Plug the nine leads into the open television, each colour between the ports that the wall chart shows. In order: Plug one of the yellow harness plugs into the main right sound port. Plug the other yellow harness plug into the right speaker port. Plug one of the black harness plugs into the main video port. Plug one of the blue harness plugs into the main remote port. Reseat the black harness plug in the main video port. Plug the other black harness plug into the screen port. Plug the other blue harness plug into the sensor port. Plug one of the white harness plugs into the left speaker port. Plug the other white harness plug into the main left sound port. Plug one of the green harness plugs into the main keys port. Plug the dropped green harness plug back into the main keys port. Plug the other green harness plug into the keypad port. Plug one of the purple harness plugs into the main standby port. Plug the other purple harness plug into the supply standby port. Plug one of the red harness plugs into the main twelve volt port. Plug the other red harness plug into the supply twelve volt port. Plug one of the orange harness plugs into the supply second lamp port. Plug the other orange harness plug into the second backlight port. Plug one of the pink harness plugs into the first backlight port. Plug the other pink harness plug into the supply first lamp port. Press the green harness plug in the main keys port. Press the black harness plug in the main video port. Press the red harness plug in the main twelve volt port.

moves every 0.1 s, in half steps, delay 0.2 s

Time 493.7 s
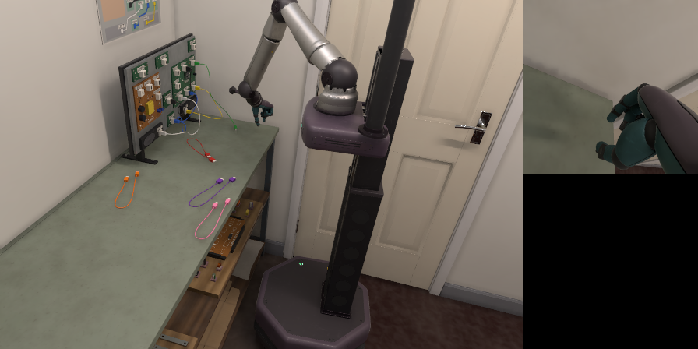C533 R508691661507600507560490579019t515523624i515571625m506543574r490541566l479539560e525563619

R386510530
R403508525499506502500
R438504516
R469502507
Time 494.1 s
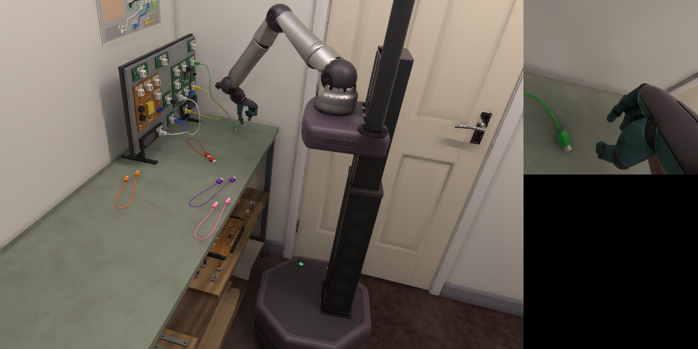C533 R490693666503600505569494572019t515523624i515571625m506543574r490541566l479539560e520573620

hold
hold
hold
R500502500502512506500t500504500i500496500
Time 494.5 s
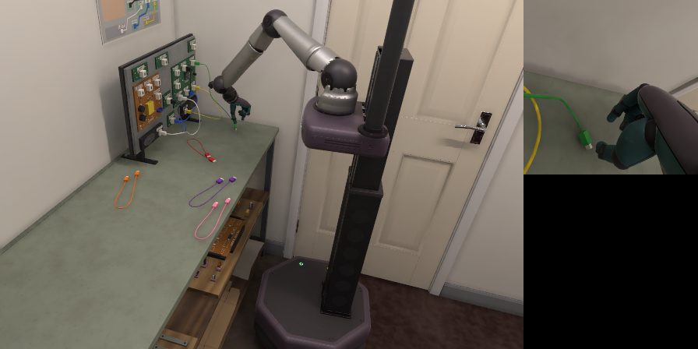C533 R486694667503600505569494572019t515523624i515571625m506543574r490541566l479539560e519575620

R498506501502524512500t500504499i500496499r500500499l500500499
R496510501503534516500t500503500i500496500r500499500l501500500
R496512501501536516500t500503499i500497499r500500499
R496512499501538516500t500500501i500499501r500499500
R496512499501538516500t500503500i500497500
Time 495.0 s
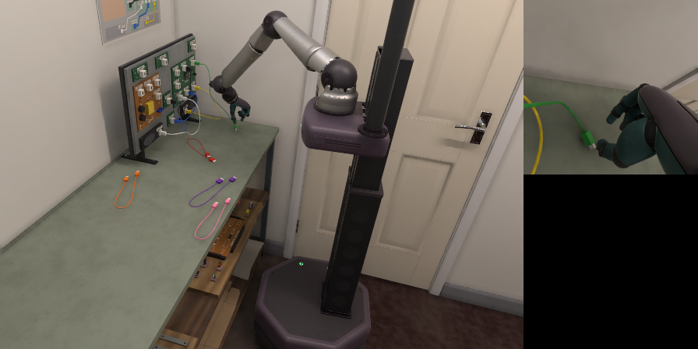C533 R485695668498600506578498563013t515527624i515567625m506543574r490540566l479539559e519577621

R496512499503538518500t500498500i500502500
R496512499503538518500t500499500i499500500
R496514499503538518500t500499500r500501500
R496512499501536516500
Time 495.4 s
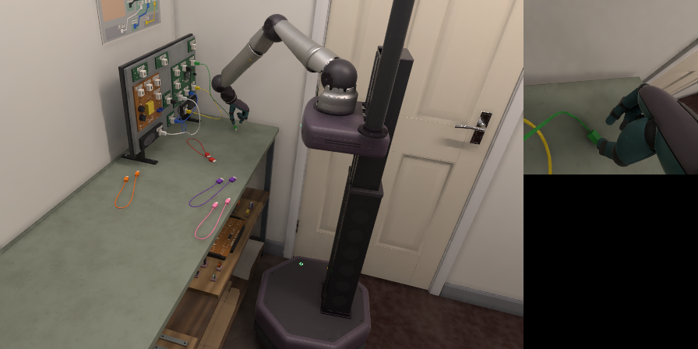C533 R484697668490599508589505545012t515528624i516566625m506543574r490540566l479539560e520580623

R498516499502526512500
R498520501
R498524499
R498522501t500504500i501494500
